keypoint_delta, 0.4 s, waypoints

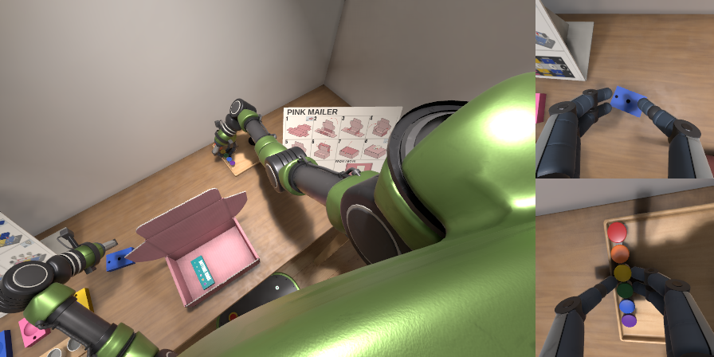R -185 820 592, -18 98 4, 80 12 58, 18, tips 0 -19 145, 12 16 147, -12 17 146. L -506 710 151, -36 88 31, 80 12 58, 35, tips 0 27 146, 12 -25 147, -12 -25 147. Base. Camera 846, 0 87 49, 100 0 0

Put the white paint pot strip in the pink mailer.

R500495500513502508490498491t500511497i500492498m500494498 L501500500502500504495499498t500501499i500500500m500500500 B500500500
